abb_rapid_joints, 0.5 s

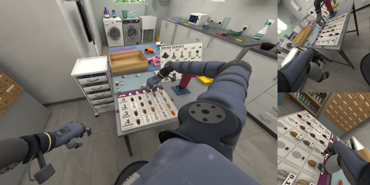R joints 67 92 -88 92 133 -56 -83, 408 -470 41, 3 4 -100, 48 88 5, 18, tips 15 24 124, 15 70 125, 6 44 74, -10 41 66, -22 39 59. L joints 90 46 -99 132 70 -45 21, 372 31 110, 3 -5 -100, -31 95 -5, 18, tips 15 -23 124, 15 -70 125, 6 -44 75, -10 -40 66, -22 -39 59. Torso joints 660. Base. Head -43 46. Camera 105 -51 553, 51 -48 -72, -68 -73 0
T_ROB_R: MoveAbsJ [67.3,92.1,-88.0,91.5,133.0,-56.0,-82.5], vmax, fine, tool0;
T_ROB_R: g_MoveTo 17.8;
T_ROB_R: Set_thumb [15.4,24.3,123.5];
T_ROB_R: Set_index [15.4,70.4,125.2];
T_ROB_R: Set_middle [6.4,43.7,74.0];
T_ROB_R: Set_ring [-9.8,40.5,65.9];
T_ROB_R: Set_little [-21.6,39.0,59.3];
T_ROB_L: MoveAbsJ [90.3,45.7,-99.2,132.1,70.4,-45.2,20.8], vmax, fine, tool0;
T_ROB_L: g_MoveTo 18.3;
T_ROB_L: Set_thumb [14.9,-23.5,124.0];
T_ROB_L: Set_index [15.5,-70.0,125.0];
T_ROB_L: Set_middle [6.3,-43.5,74.7];
T_ROB_L: Set_ring [-9.8,-40.0,66.4];
T_ROB_L: Set_little [-21.7,-38.9,59.3];
Set_torso [659.7];
Set_base [0.0,0.0,0.0];
Set_head [-43.2,46.1];

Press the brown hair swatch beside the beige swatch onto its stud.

T_ROB_R: MoveAbsJ [67.4,93.0,-87.4,92.3,134.1,-56.9,-82.8], vmax, fine, tool0;
T_ROB_R: g_MoveTo 20.2;
T_ROB_R: Set_thumb [14.4,21.3,125.5];
T_ROB_R: Set_index [15.3,70.0,125.2];
T_ROB_R: Set_middle [6.1,43.8,73.5];
T_ROB_R: Set_ring [-9.8,40.6,66.1];
T_ROB_R: Set_little [-21.4,39.0,59.4];
T_ROB_L: MoveAbsJ [90.5,45.7,-99.1,132.2,70.7,-45.3,20.8], vmax, fine, tool0;
T_ROB_L: g_MoveTo 18.1;
T_ROB_L: Set_thumb [14.9,-24.1,124.0];
T_ROB_L: Set_index [15.4,-70.1,124.9];
T_ROB_L: Set_middle [6.2,-42.8,74.3];
T_ROB_L: Set_ring [-9.9,-40.1,65.7];
T_ROB_L: Set_little [-20.9,-38.7,59.9];
Set_torso [658.8];
